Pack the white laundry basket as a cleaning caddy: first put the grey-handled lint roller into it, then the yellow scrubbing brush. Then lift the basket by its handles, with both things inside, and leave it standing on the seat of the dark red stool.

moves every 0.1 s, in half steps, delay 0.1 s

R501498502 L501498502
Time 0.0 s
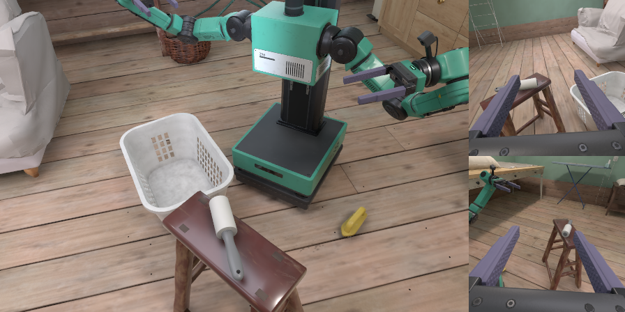C544 R440583501556515418417503444080e444630576 L561605409402514489489502599080e623652461

R513502489494494500500
R532508470484486497500
R545522451482486497500
R550538435485488499500
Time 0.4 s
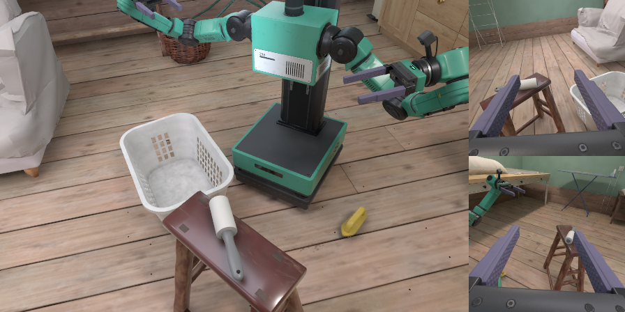C544 R445585497561509421421500439080e445633576 L561605409402514489489502599080e623652461

R549548427487490500500
R546552423492494501500
R544552422497498503500
R540554419497502505500
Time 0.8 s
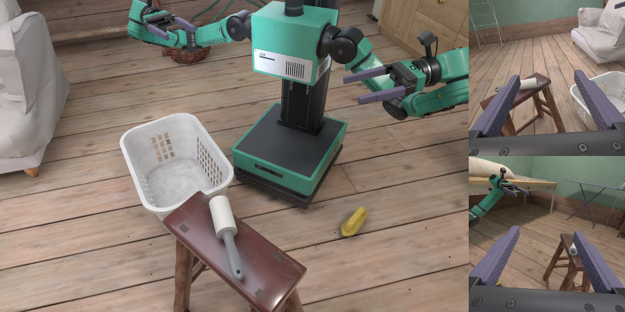C544 R456596480566503425425495434080e446639573 L561605409402514489489502599080e623652461

R536554418500504506500
R533554417504506507500e484476484
R530554414507508508500e482482472
R528556413507510508500e484496457
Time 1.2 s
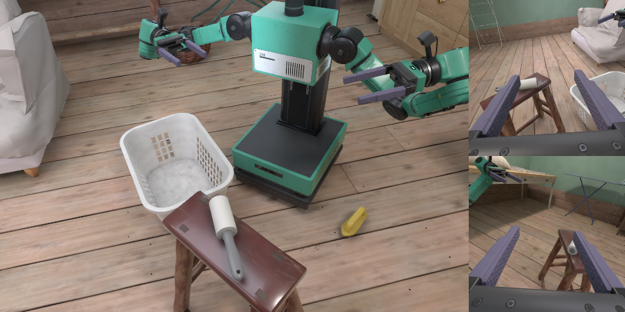C544 R464608461564508423424493436080e443637570 L561605409402514489489502599080e623652461

R525554411509512508500e485508444
R523554412512514511500
R521554411514516510500
R518554410516516509500
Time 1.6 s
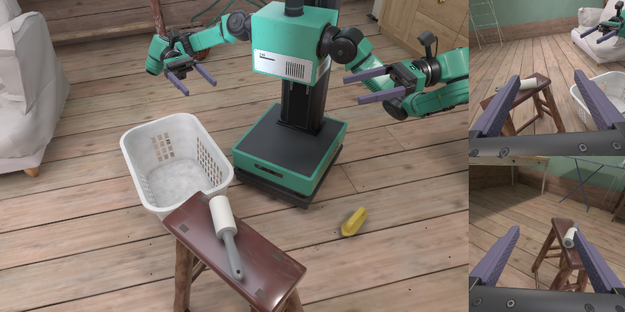C544 R470621441557518420420492441080e440639557 L561605409402514489489502599080e623652461

R516552408520518510500
R512552410523522511500
R510552410523524511500
R509552408525524511500
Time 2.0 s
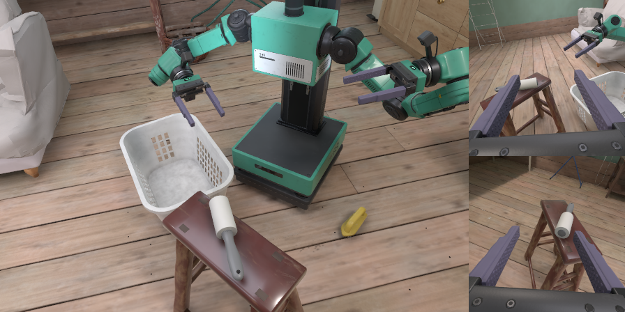C544 R475633421544535417413494451080e439637540 L561605409402514489489502599080e623652461

R506548411527526510500
R504546417528526508500
R502542423527526506500 L501498502
R499538429527528506500
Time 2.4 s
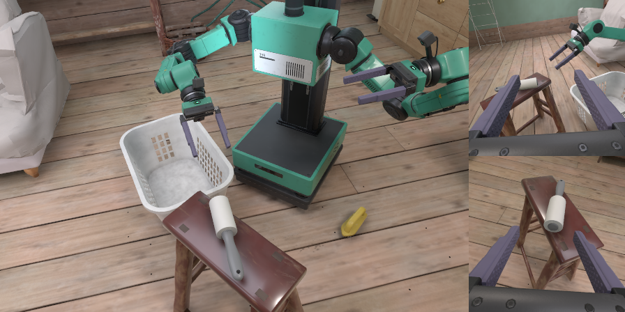C544 R477644401528553420406497465080e444631520 L561605409402514489489502599080e623652461

R498526450521522506500
R497508480
hold
R497498503500502500500
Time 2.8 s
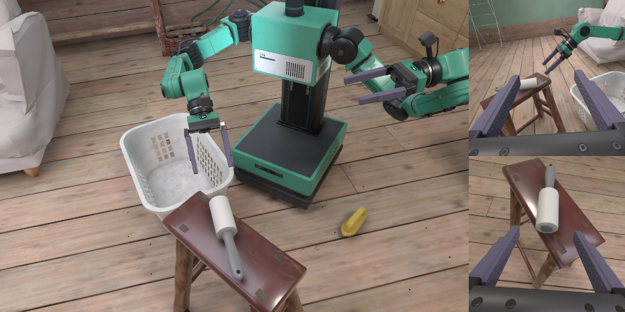C544 R478649392518563425403498475080e452625507 L561605409402514489489502599080e623652461

hold
hold
hold
hold
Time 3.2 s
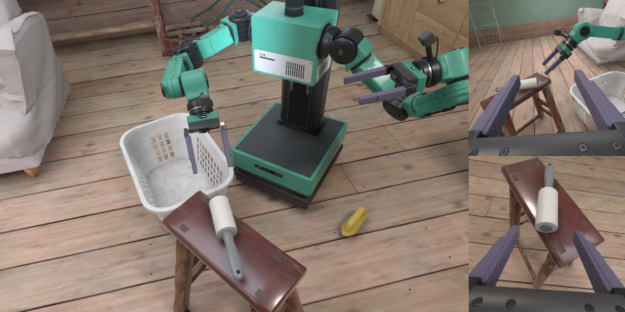C544 R477649392517563425403498476080e452625507 L561605409402514489489502599080e623652461

R497496503
hold
hold
R502504499
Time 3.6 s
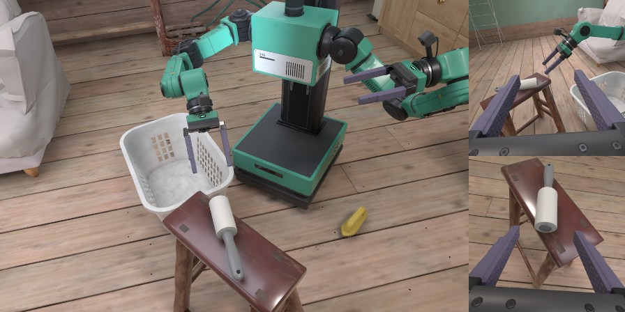C544 R477649392517563425403498476080e452625507 L561605409402514489489502599080e623652461

R504530482498500494500
R506558462497498491500
R510566448496498493500
R514558441497500497500
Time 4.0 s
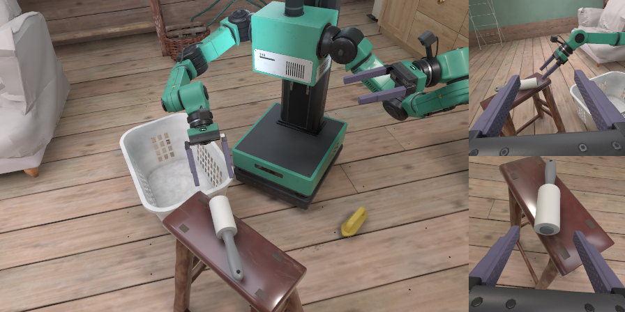C544 R478657386521562424403502475080e455629504 L561605409402514489489502599080e623652461

R514546447
R513536458
R510524467
R507516477
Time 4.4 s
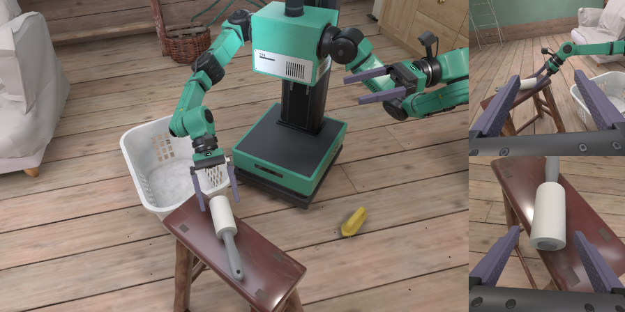C544 R481667375521561424403503475080e469631494 L561605409402514489489502599080e623652461

R503508489
hold
hold
R501498502500500500460
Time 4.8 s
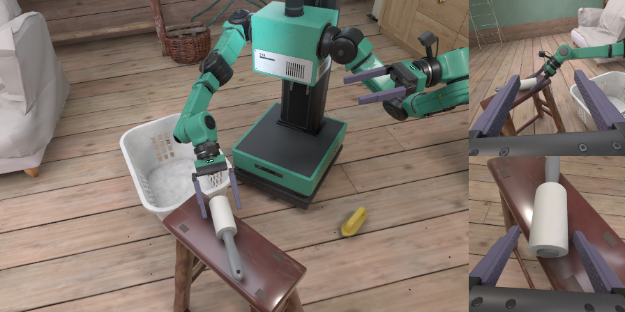C544 R482669373521561423403502475080e476630490 L561605409402514489489502599080e623652461

R501498502500500500460
R501496502500500500460
R499498503500500500460
R499498503500500500490
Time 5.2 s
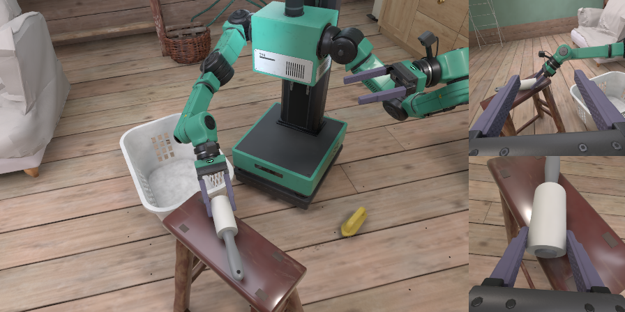C544 R482669372521561424403502475051e477630490 L561605409402514489489502599080e623652461

R499498504500500500490
R501498504500500500490
hold
hold
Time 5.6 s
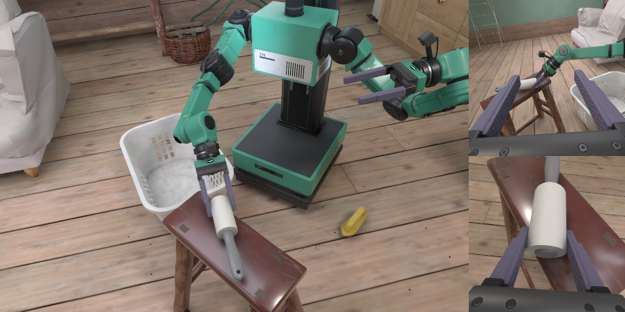C544 R482669372521561424403502475051e477630490 L561605409402514489489502599080e623652461

hold
hold
hold
hold
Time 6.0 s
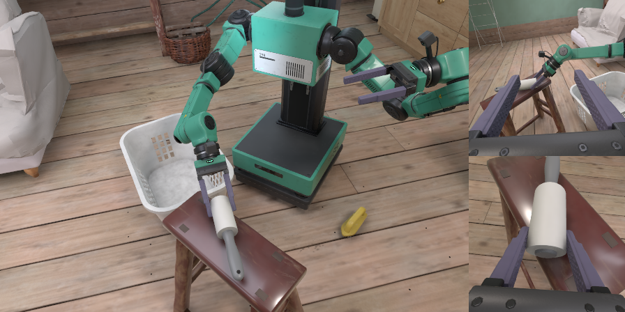C544 R482669372521561424403502475051e477630490 L561605409402514489489502599080e623652461

hold
R501498504
hold
hold
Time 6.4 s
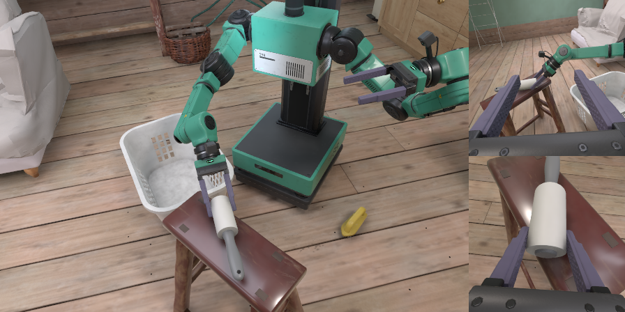C544 R482669372521561424403502475051e477630490 L561605409402514489489502599080e623652461

hold
R496470514498504501500
R487444525498508501500
R467434545499512498500
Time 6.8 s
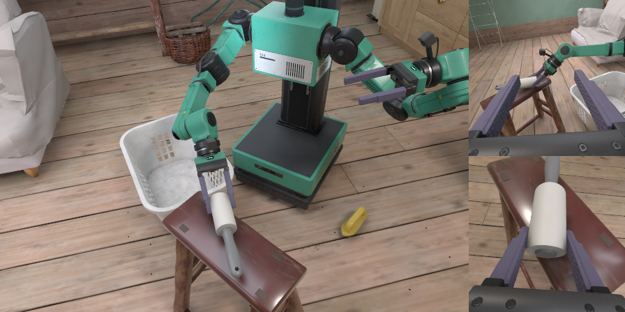C544 R481666374518561423403501478051e474630492 L561605409402514489489502599080e623652461

R448434559499518498500
R436442568500522500500
R431450572500524500500
R427458573500526500500
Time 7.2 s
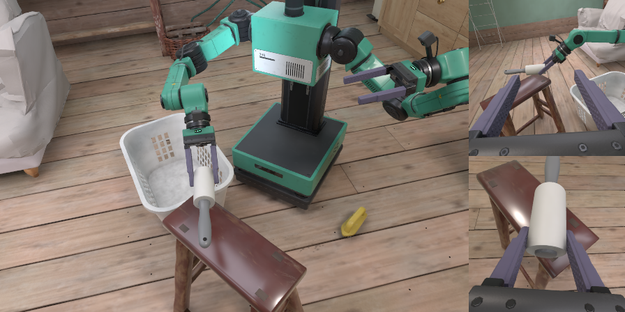C544 R470653387507561421400502492051e455626503 L561605409402514489489502599080e623652461

R425466573499528498500
R424470576499530498500
R423474578500530500500
R424478580500532500500
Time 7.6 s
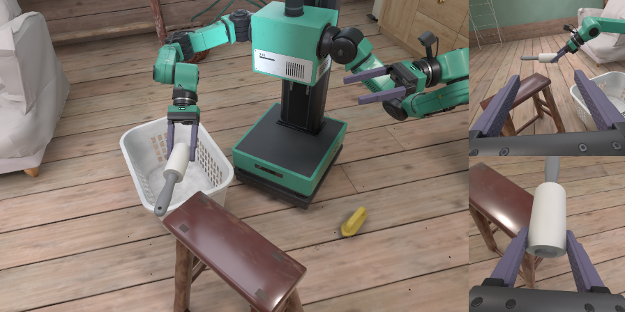C544 R453647403490560421401502514051e443621518 L561605409402514489489502599080e623652461

R424482582500532500500
R424486582500534500500
R427490584500536500500
R429494585500536500500
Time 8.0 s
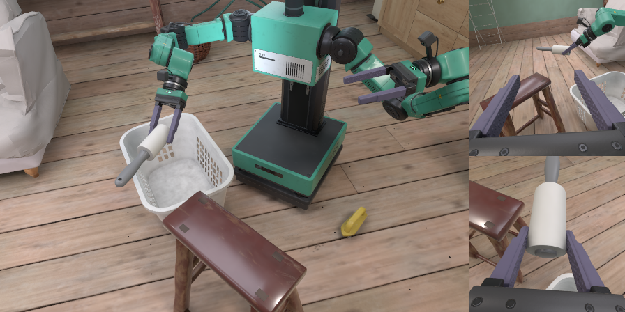C544 R437644420471560426408503538051e438619533 L561605409402514489489502599080e623652461

R432500586500536500500
R436504585500538500500
R439508584500538500500
R443512582501536502500
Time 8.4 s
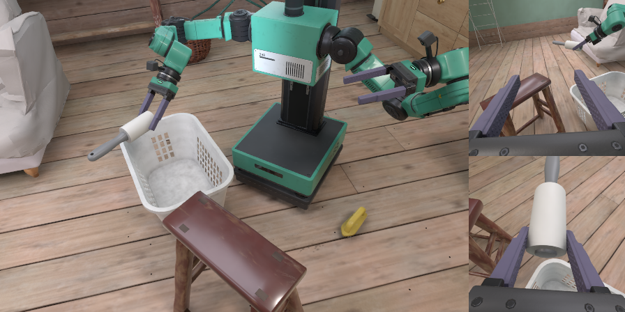C544 R422645439452560436422503562051e436618546 L561605409402514489489502599080e623652461

R448516583501536502500
R451520582500538500500
R455522578500538500500
R460526577500538500500
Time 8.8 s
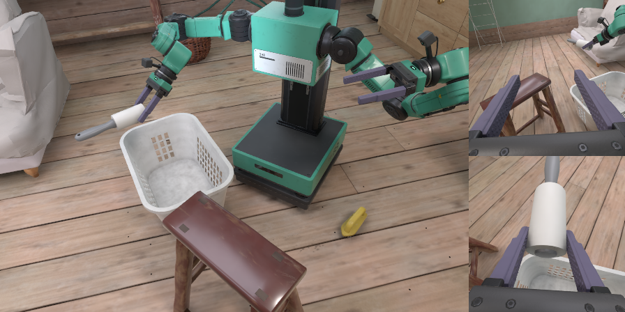C544 R412649454438560450439502579051e436619555 L561605409402514489489502599080e623652461

R465530577500538500500
R468536576500536500500
R474540574500536500500
R480542572500538500500
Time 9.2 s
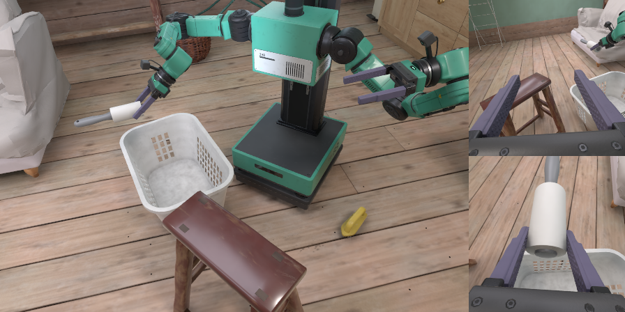C544 R403658473426561471466503594051e437620561 L561605409402514489489502599080e623652461

R484546571501536502500e501500504
R487552570501536502500
R492556566500536500500
R500562563500536500500
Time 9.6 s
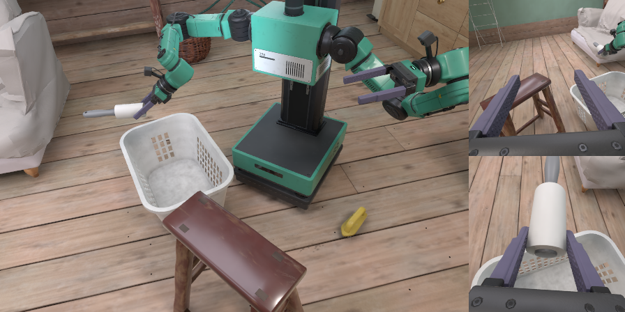C544 R399669488420560493494502600051e438620563 L561605409402514489489502599080e623652461

R504566562500536500500
R510574560500536500500
R515580558500536500500
R518584553500534500500
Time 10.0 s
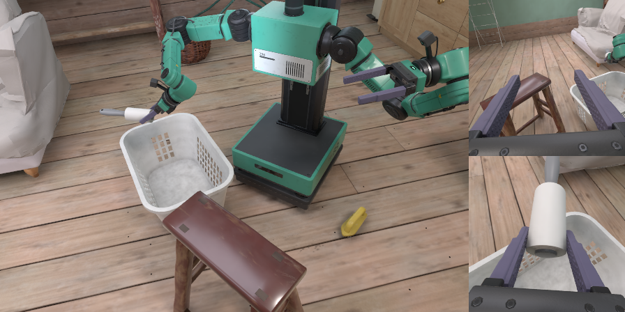C544 R400685502422560516522502598051e438624561 L561605409402514489489502599080e623652461

R522590547500530500500
R526592540500526500500
R526592534500524500500
R522590522500518500500
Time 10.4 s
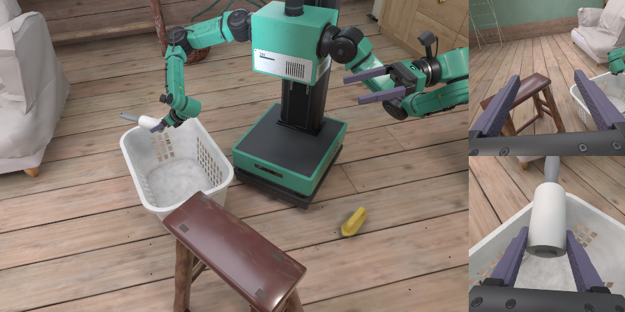C544 R405706512427560534544502590051e438632554 L561605409402514489489502599080e623652461

R517582513499510498500
R511548507e506518479
R505514503
R500498500498500501500
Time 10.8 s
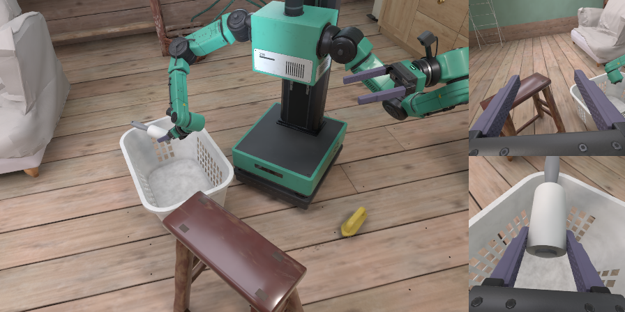C544 R408720514430560539550502587051e440640548 L561605409402514489489502599080e623652461

hold
R500498500 L501500502
R500504500e499508498 L501506502e500508500
R501516502e499518498 L501516502e500518500
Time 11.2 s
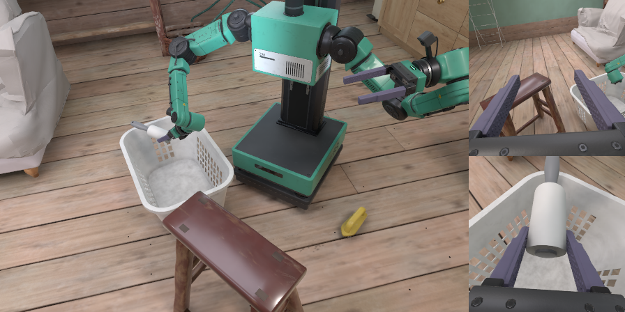C544 R408720514430561539550502587051e440640548 L561605409402514489489502599080e623652461

R501528502e499530498 L501528502e499530498
R500538500e501540497 L501538502e500540500
R500546500e503548495 L500548500e499546503
R501548502e503548495 L501550502e497546505
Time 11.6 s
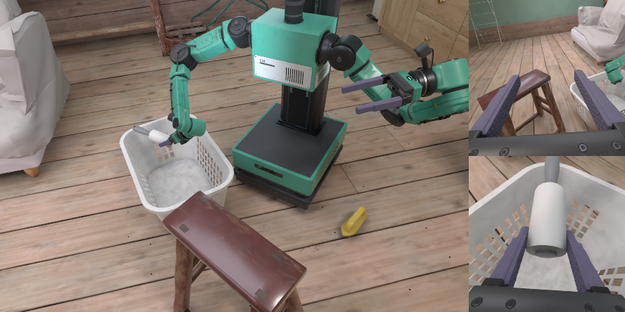C544 R408728514430560539550502587051e440646548 L561613409402514489489502599080e623659461

R500540500e501542497 L501540502e501540502
R500536500500500500500e499538498 L501534502e501538497
R500540500e499542498 L501540502e499542498
R500540500e500544500 L500542500e500542500
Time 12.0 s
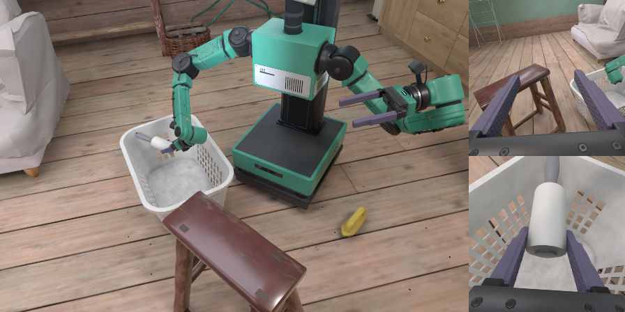C544 R408738514430560539550502586051e440655547 L561623409402514489489502599080e623668462

R502538499e500542500 L500540500e500540500
R501538502e500540500 L501538502e500540500
R500538500e500540500 L501536502e500540500
R500538500e499540498 L501538502e500540500
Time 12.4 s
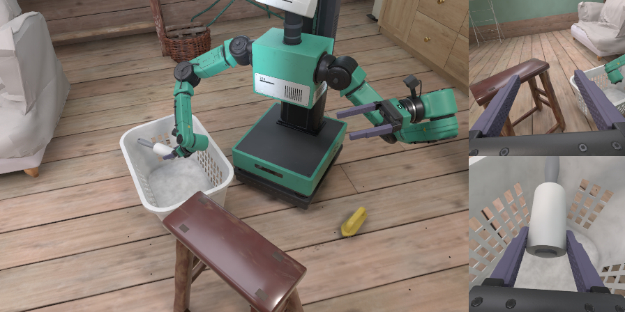C544 R408747514430560539550502587051e440665547 L561632409402514489489502599080e623678462

R500540500e499542498 L501540502e500542500
R500540500e500544500 L501542502e500542500
R500538500e500542500 L501538502e500540500
R501530502e499536503 L501530502e501534497
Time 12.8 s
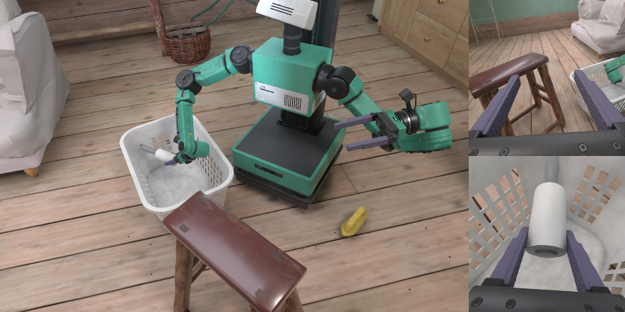C544 R408757514430560539550502587051e440674547 L561642409402514489489502599080e623687462

R501518502e497528503 L501518502e503524495
R500506500
L500500500
hold
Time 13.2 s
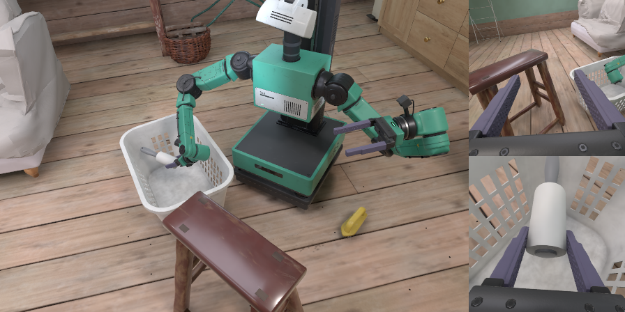C544 R408760514430560539550502587051e440680548 L561645409402514489489502599080e623692461

hold
L501500502
R500506500
R500536500
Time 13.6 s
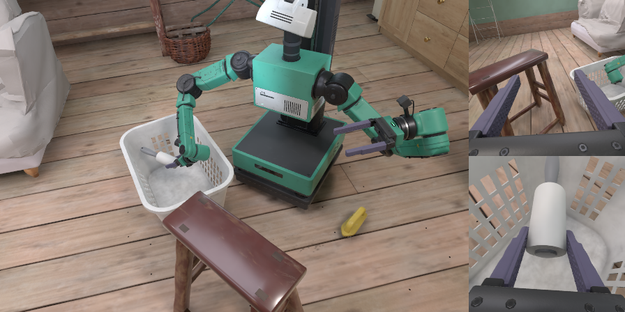C544 R408760514430560539550502587051e440680548 L561645409402514489489502599080e623692461

R499568498
R501586497
R502592499
R503592501e532544451
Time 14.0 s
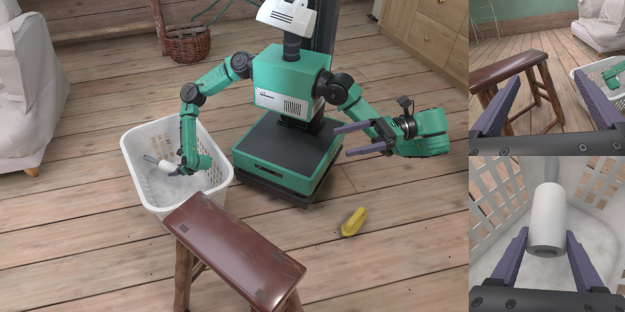C544 R408776514430560540551502586051e443687542 L561645409402514489489502599080e623692461

R502586499499498498500e535538446
R501570497e537534452
R502556499e537528460
R502542499e533524468
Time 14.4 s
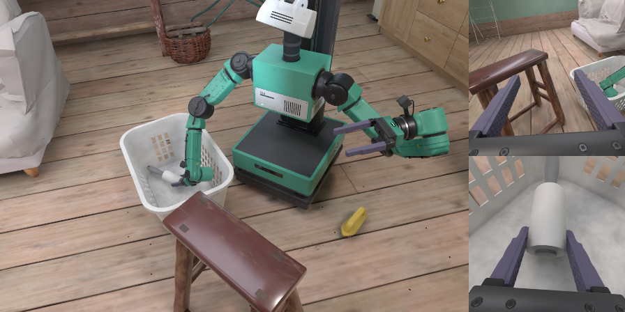C544 R408794514431560539550501586051e451696531 L561645409402514489489502599080e623693461

R502530499498500501526e529518473
R502516499
hold
hold
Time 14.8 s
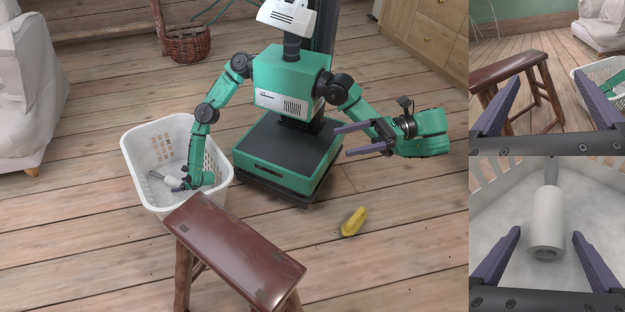C544 R408800514430560539550502586077e458700526 L561645409402514489489502599080e623692461

hold
hold
hold
R499500498
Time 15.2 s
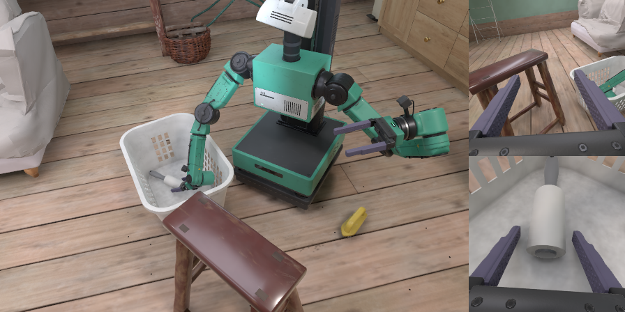C544 R408799514430560539550502586077e458700526 L561645409402514489489502599080e623693461

R499500496
R499500496
hold
hold
